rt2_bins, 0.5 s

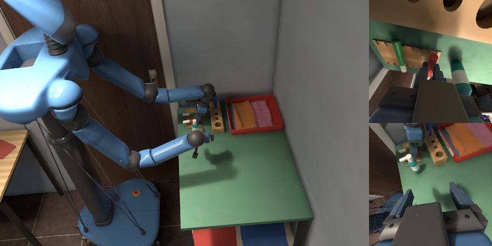R 580 -9 928, 13 70 -71, 98 -19 0, 94. L 557 232 830, -35 0 -94, -1 -100 0, 17. Base. Camera 582 -1229 2217, -5 72 -69, 99 -4 -11

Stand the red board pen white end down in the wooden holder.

0 128 128 128 128 128 128 1 130 130 151 127 90 128 223 128 128 128
